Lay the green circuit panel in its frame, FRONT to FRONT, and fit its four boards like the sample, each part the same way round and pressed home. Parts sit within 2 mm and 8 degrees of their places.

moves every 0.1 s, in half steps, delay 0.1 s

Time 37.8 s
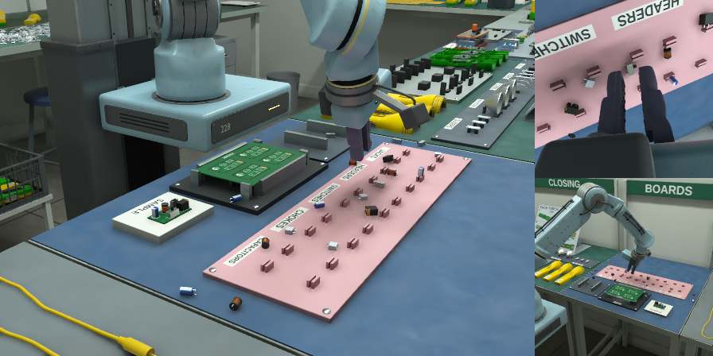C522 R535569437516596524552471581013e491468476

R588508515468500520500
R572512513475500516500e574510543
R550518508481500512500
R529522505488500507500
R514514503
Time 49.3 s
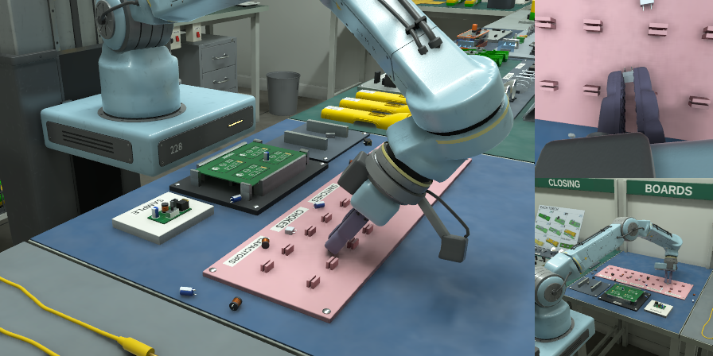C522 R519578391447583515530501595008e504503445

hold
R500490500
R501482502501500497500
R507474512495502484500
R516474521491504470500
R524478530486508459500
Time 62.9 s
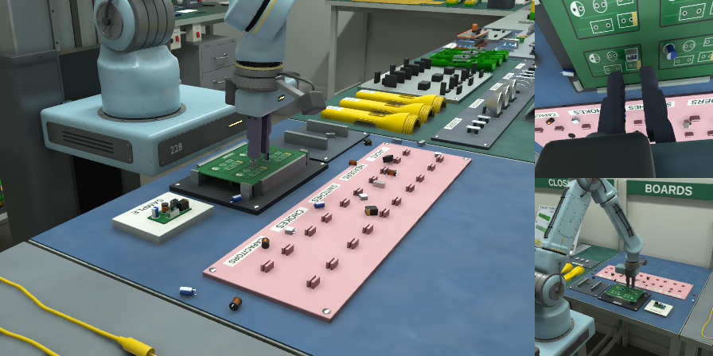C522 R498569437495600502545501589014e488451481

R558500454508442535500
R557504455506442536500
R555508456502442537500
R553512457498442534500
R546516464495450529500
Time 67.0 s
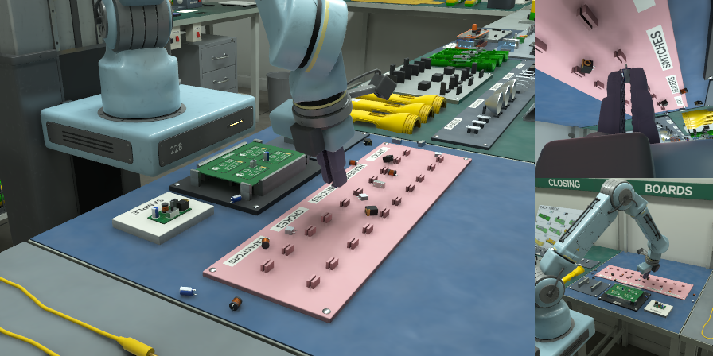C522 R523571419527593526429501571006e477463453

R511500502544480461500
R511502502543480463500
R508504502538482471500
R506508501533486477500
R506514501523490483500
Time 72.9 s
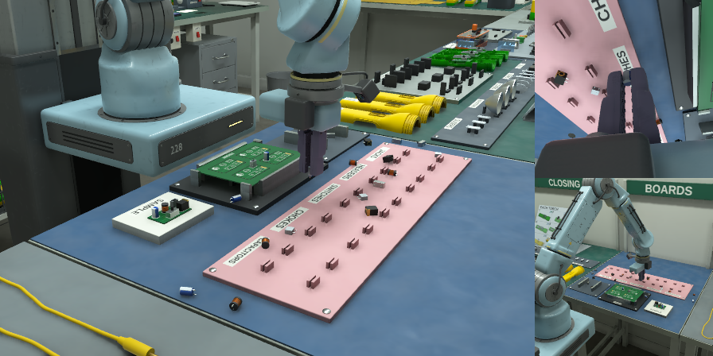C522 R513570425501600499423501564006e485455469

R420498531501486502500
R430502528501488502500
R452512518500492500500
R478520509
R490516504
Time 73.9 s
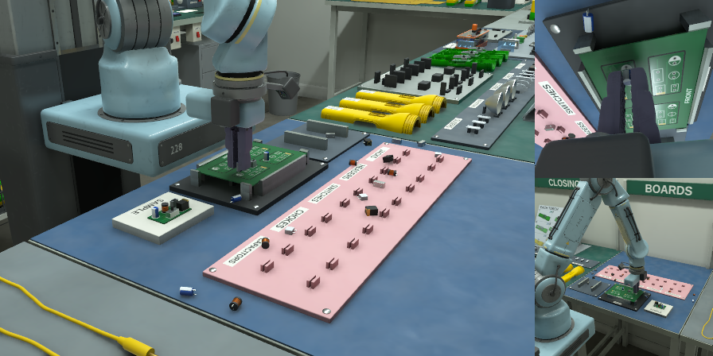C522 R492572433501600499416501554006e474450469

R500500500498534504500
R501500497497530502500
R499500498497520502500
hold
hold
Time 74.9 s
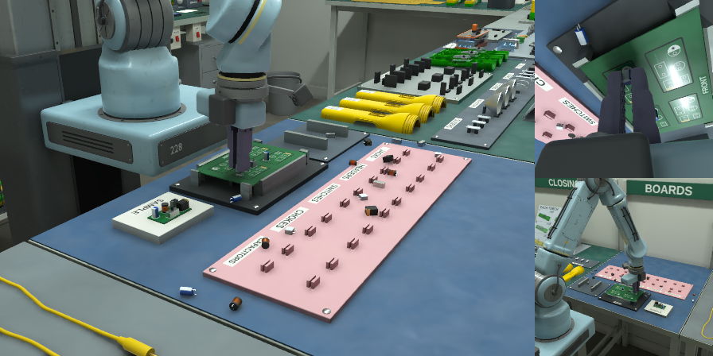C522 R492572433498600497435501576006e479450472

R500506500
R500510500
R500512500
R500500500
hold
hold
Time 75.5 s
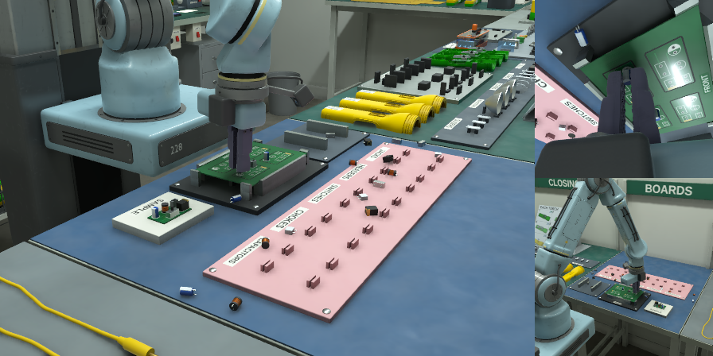C522 R492572433498600497436501577006e479450472

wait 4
R503500501
R503498501499500498500
hold
R498500501
R500504500
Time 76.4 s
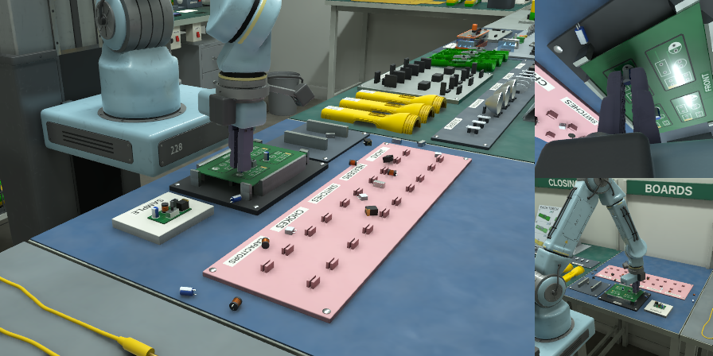C522 R492572433498600496436502577006e479450472

R500506500
R500508500
R500508500
R500506500
R500506500
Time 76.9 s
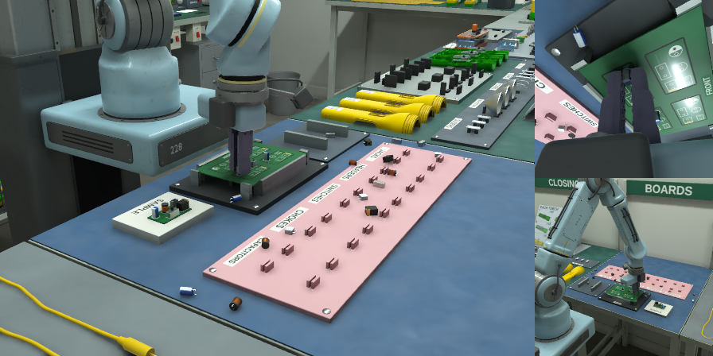C522 R492573433498600497436502577006e479451471

hold
hold
R502504499
R502502499500500500510
R502500499500500500505
R502500499
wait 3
R500490500
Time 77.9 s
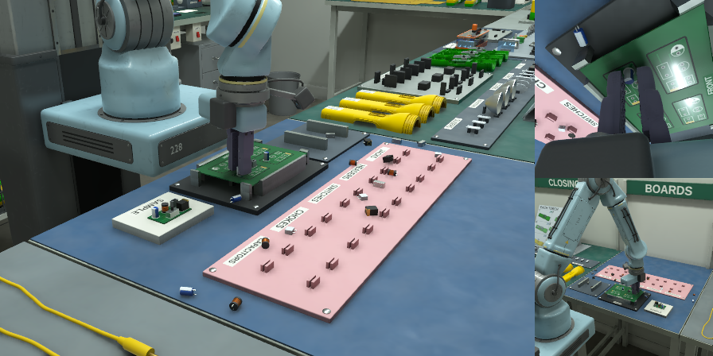C522 R492573433498600497436502577011e480451471

R504478502500500500508
R520472513500506500500
R541474531502516499500
R562482553502524499500
R575494566502530499500
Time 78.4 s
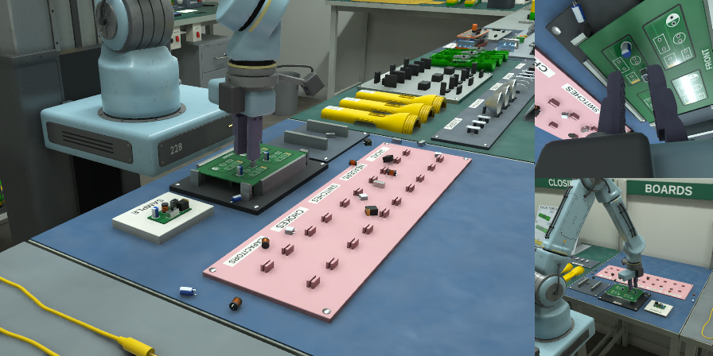C522 R497568436499600497440501580019e480448478

R581502572502532499500
R583506575501534497500
R583506575500534500500
R582506574501532502500e547512560
R582506574498528508500e547518560
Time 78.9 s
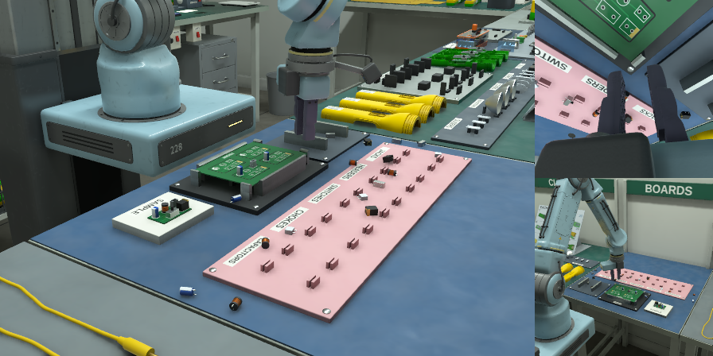C522 R518568456499600499467501594019e493449494

R577506570497524518500e558528570
R577506570494520532500e576548582
R573506567493516542500e582564585
R565512561493512545500
R554520551496510543500
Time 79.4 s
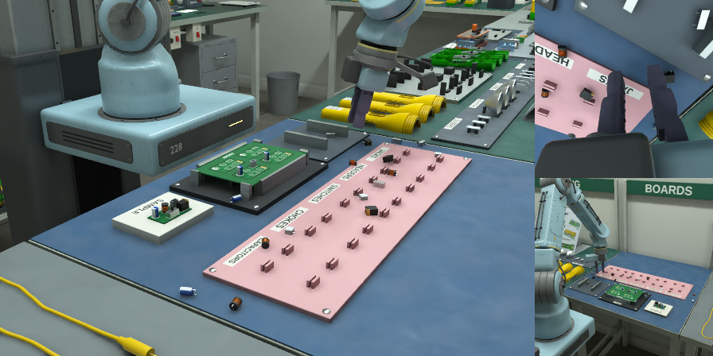C522 R539569476477597497488500599019e511459514

R532528536499506532500
R513534520499502517500
R500524507500502507500
hold
hold
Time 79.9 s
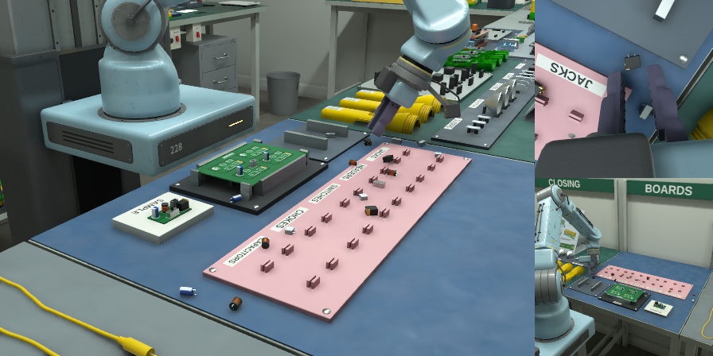C522 R547576485454589496493501600019e523475522

R500500500
hold
R497508499
R494514499499498498500
R493518500
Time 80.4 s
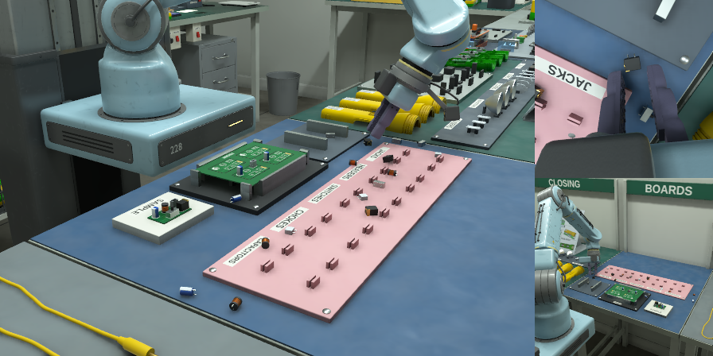C522 R546577485454589496493500600019e524475521

R492516503
R496510500
hold
hold
R500500500500500500481
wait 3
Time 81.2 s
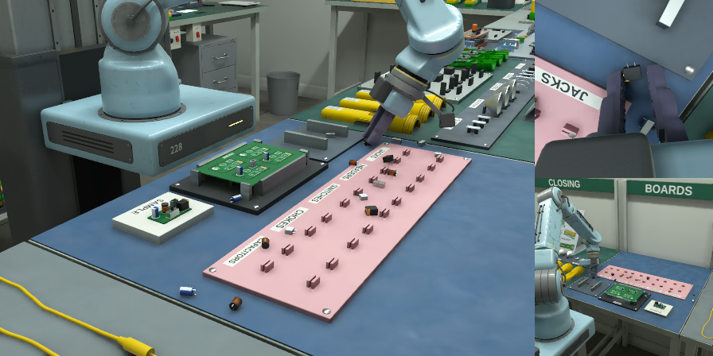C522 R545580485454589496492501600019e524476522

hold
hold
hold
hold
hold
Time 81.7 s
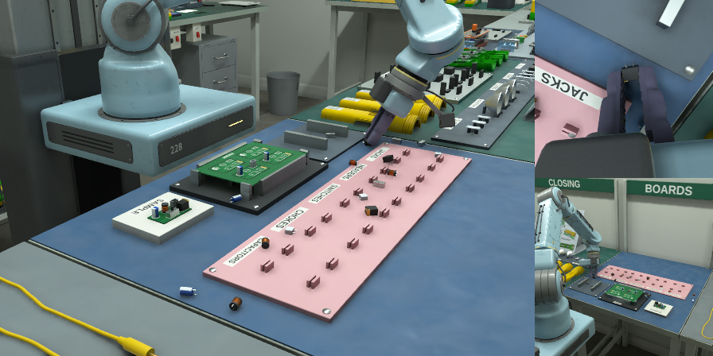C522 R545580485454589496492501600013e524476522

hold
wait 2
R500492500
R499482498502496499500
R498474489501480494500
R496470479502460489500
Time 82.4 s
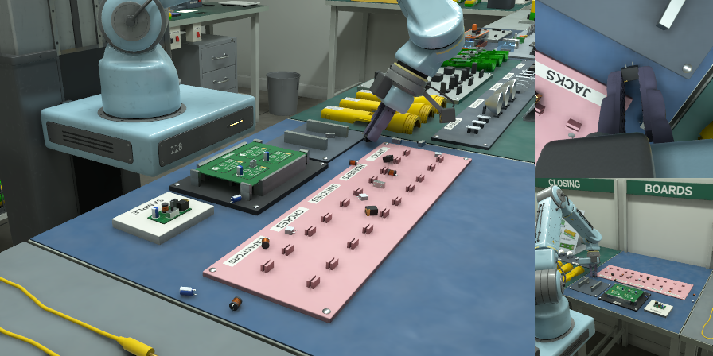C522 R545578484455589495489500599012e523475522

R497474469505440482500
R495484463509426480500
R495492458510420479500
R496496460513420480500
R496496460516422485500
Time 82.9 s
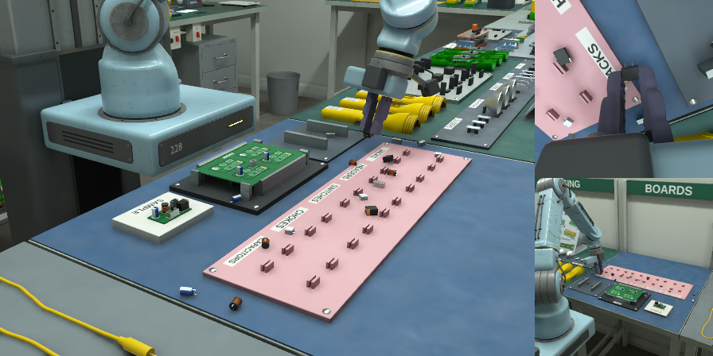C522 R544573475480596481433501574012e514462517

R495496458519422488500
R494496461521424489500
R495498463522430491500e449486393
R496498467523438495500e453498392
R497496469528444499500e459508401
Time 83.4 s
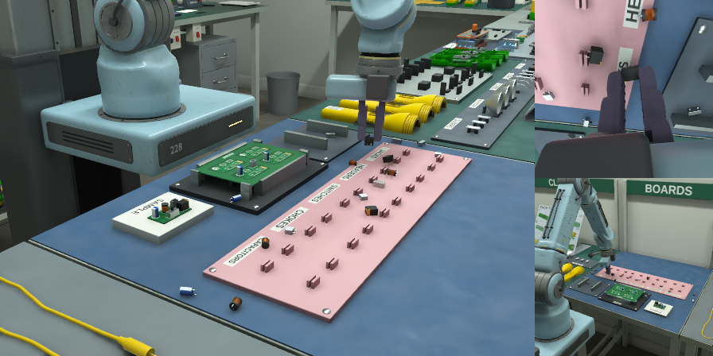C522 R543572464500600492401501514012e502455493

R495498470532446501500e462518403
R496500467538446504500e469534399
R495498465544446510500e480550401
R496498467545450514500e497562412
R497498469545456519500
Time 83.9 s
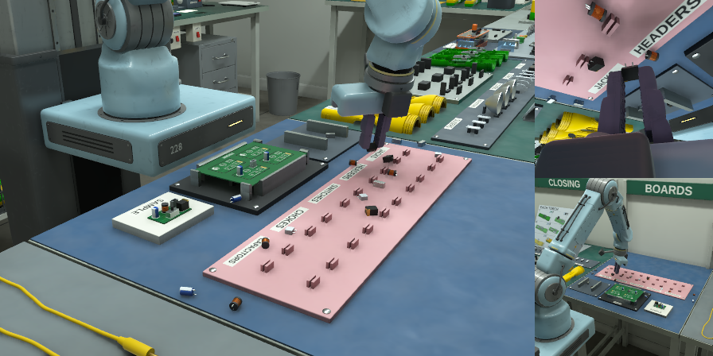C522 R541571455491597524407500465012e493462467

R497500473542462521500
R497500476538466523500
R496500479535468525500
R496502479532468527500
R496502479530468528500e556582498
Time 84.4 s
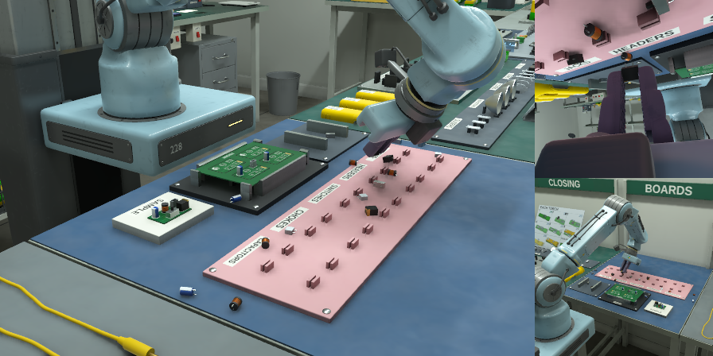C522 R540571448460578548424500436012e499482452

R497502481528470530500e565580516
R498504482523474528500e563574524
R498504485519476526500e553568523
R498508489516480521500
R500518493512484516500
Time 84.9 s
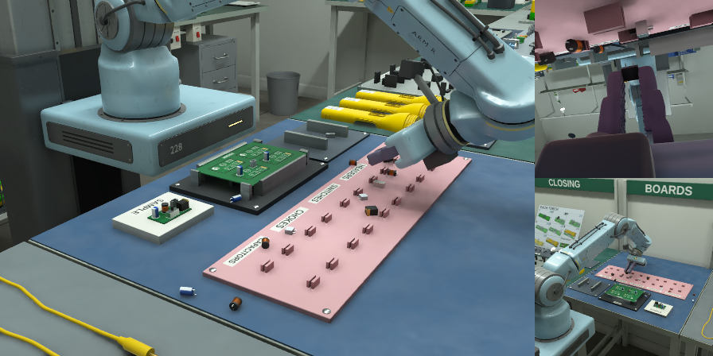C522 R540571443431553549442500419012e514502455

R500518496
R500510500502496503500
hold
hold
hold
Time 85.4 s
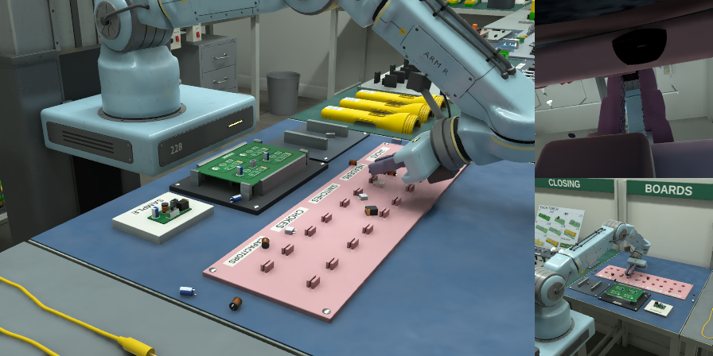C522 R540574442426547547446500416012e518510457

R502502499498500501500
R502504499499500503500
R502508499
R500508500
R500508500
R500500500
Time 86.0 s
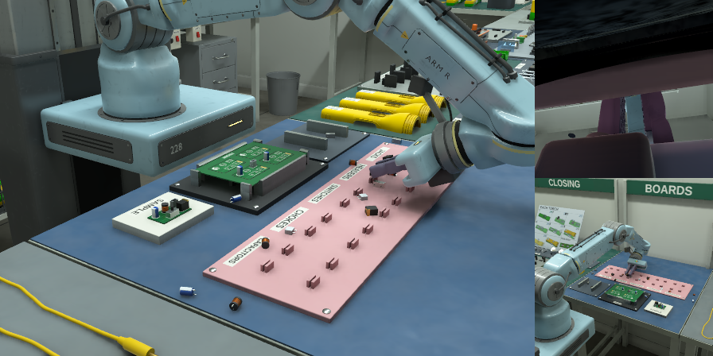C522 R540575442425547547446499416012e519512457

hold
hold
hold
hold
hold
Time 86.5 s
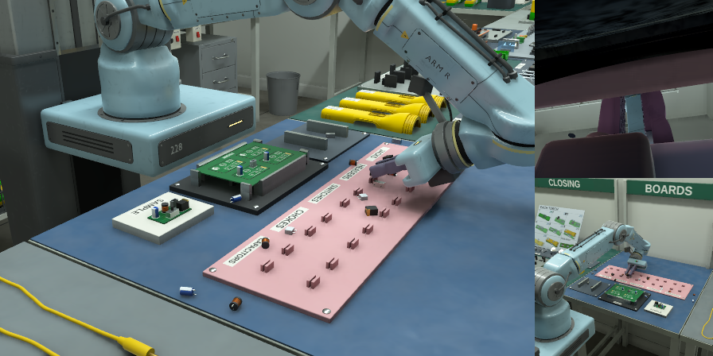C522 R540575442425547547446499416012e519512457

hold
R498500501501498502500
hold
R500504500
R499506498
hold
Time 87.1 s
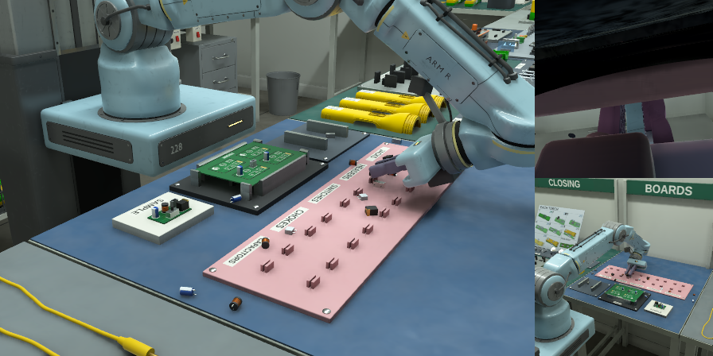C522 R540575442424546546447499415012e519512457

hold
R501500502500500500510
R501500502500500500507
hold
hold
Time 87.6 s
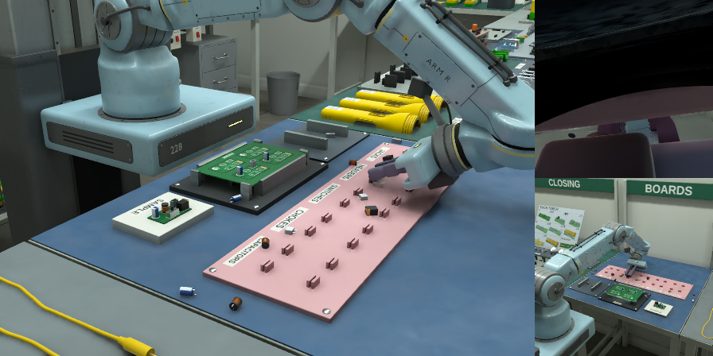C522 R540576442424546546447499415020e519513457

hold
hold
R500496500493500493500
R500494500487500482500
R500496500483500473500e462436481
R501502502480500468500
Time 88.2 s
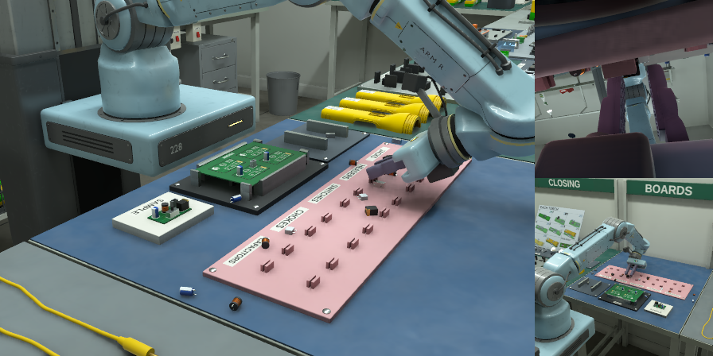C522 R540575442429555543447498415020e517507456

R501502502479500466500
R503500501476500463500
R502502499474500459500
R500502500473502458500e444422498
R502500499473500458500
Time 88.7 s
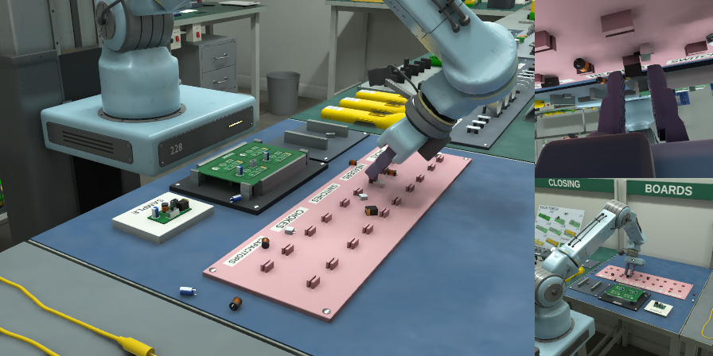C522 R540576443453583529446499416020e505487454

R502500499471500454500
R502502499471500454500
R502502499473500458500
R502500499476500463500
R501498502482500471500
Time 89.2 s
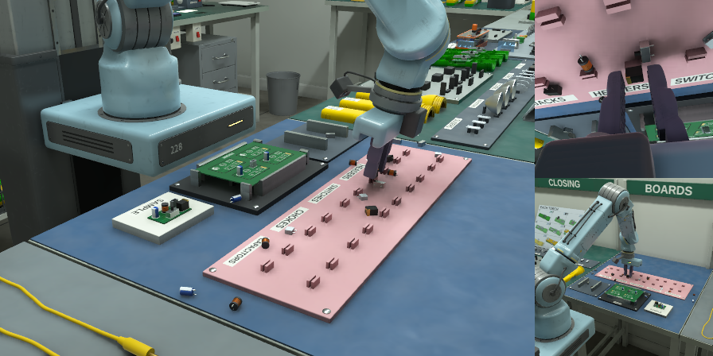C522 R540576443490599506446500416020e491469456

R502500499489500483500
hold
R501500497499500498500
hold
hold
R499504498
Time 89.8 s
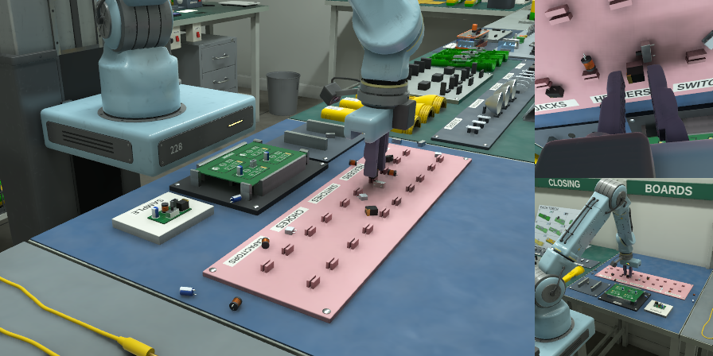C522 R540576443501600500446500416020e488464459

R496506498500502500500
R497506499
hold
hold
R500500500500500500480
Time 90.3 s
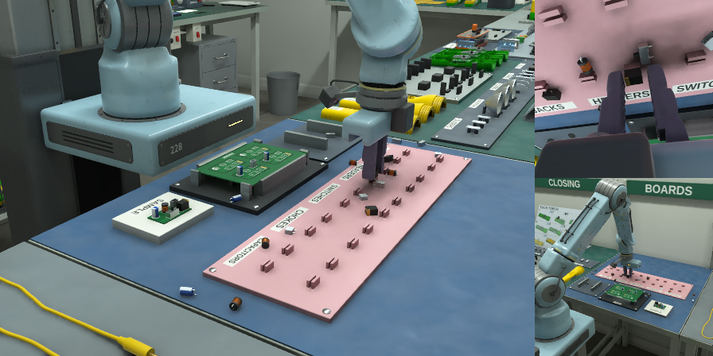C522 R540577442501600500445500417020e488465459

hold
hold
hold
hold
hold
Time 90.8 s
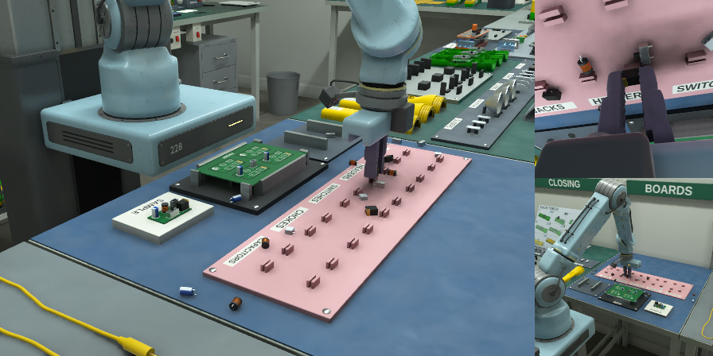C522 R540577442501600500445500417013e488465459

hold
hold
R500492500
R497482499
R483472506
R463468516
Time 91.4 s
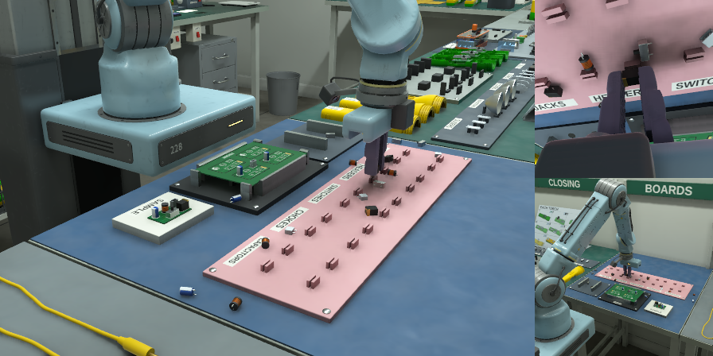C522 R540575442501600500445500417012e487464459

R437474528
R421482536500498500500e450456522
R415488537e448460523
R418494535e456466523
R426500533
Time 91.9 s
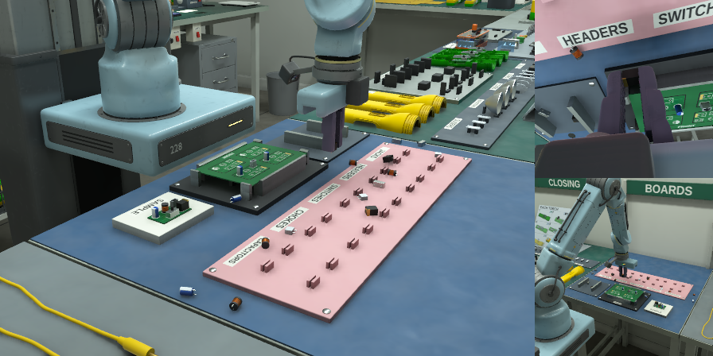C522 R523569449501600499445500416012e476453465

R437504528500498500500
R459512517
R479518508
R493516504
R498506501
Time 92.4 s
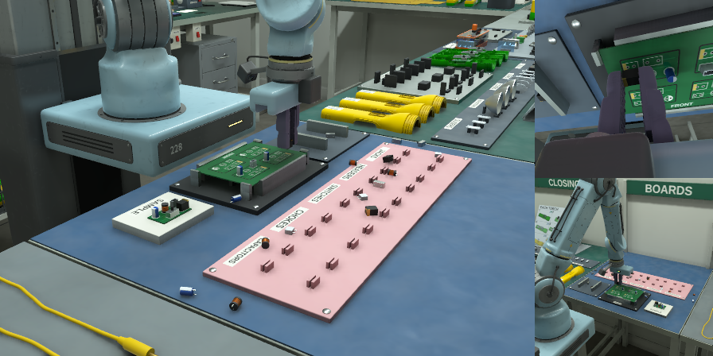C522 R509571455501600499446500416012e471449468

hold
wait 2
R502502499
R500504500
R500504500
R500506500
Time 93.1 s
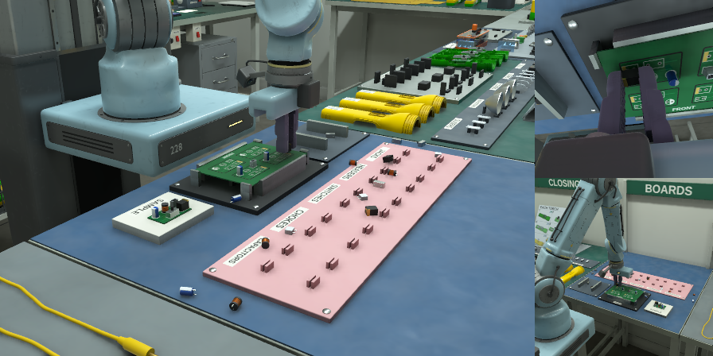C522 R509573455501600499446500416012e472449468

R500506500
R500508500
R500506500
R500506500
hold
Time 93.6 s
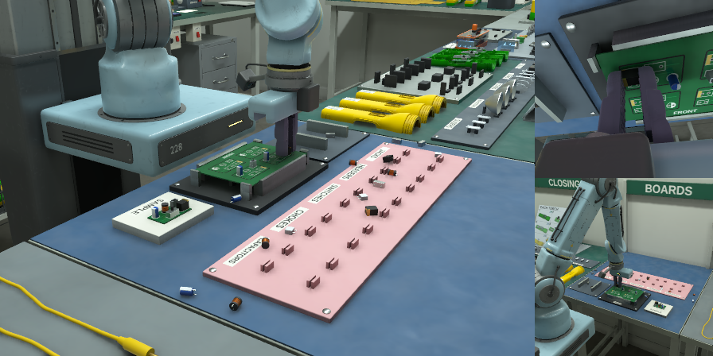C522 R509574455501600499446500416012e473450467

hold
R500502500
R502500499500500500510
R502500499500500500505
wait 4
R501490502
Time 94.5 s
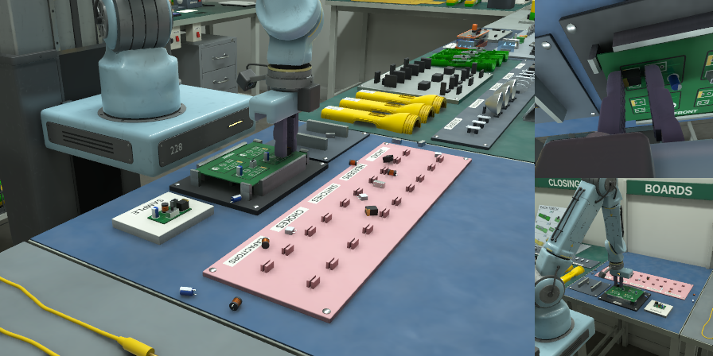C522 R509574455501600499446500416018e473450467

R501478497500500500497
R498470475500496500500
R495470444500492500500
R492482413500488500500
R490496390500484500500
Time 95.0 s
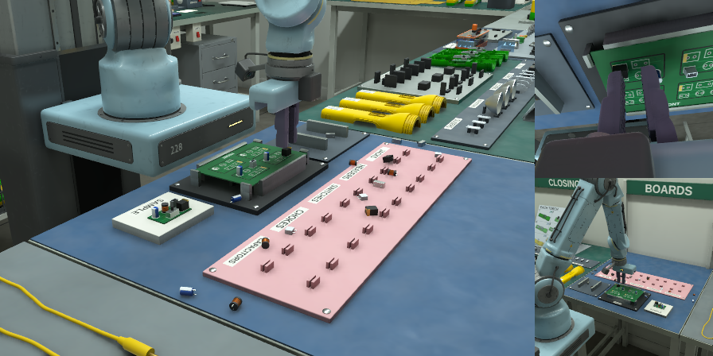C522 R509568450501600499449500414015e467448467

R490504379498482497500
R490504379494484487500
R489504389486488471500
R489506400481492455500
R495510421479496452500
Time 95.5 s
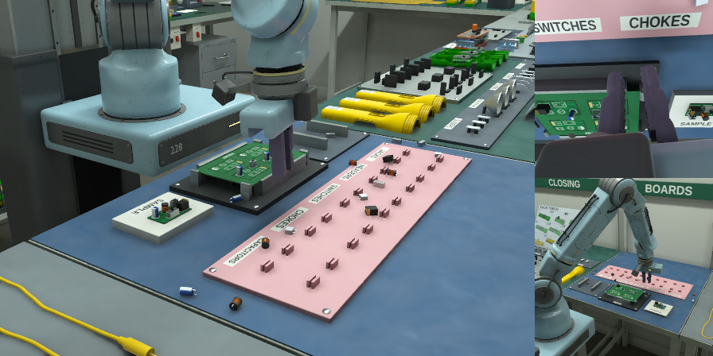C522 R506568419512599495461500408015e455456452

R498518437481498455500
R504528462487498468500
R508532479493500481500
R509522492496500490500
hold
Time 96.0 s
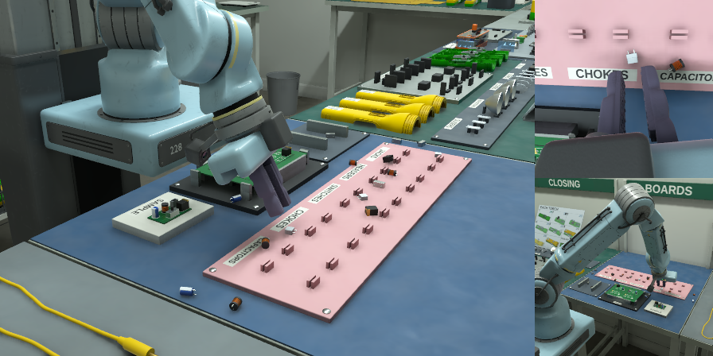C522 R506574404543589483464500407015e440466441

hold
hold
R503508501
R505516497
R507518496
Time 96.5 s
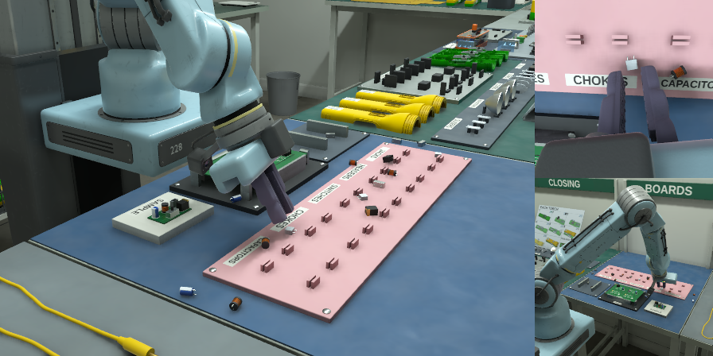C522 R506575403544588483464500407015e440467440

R505516497
hold
hold
R500500500
R500500500500502500485
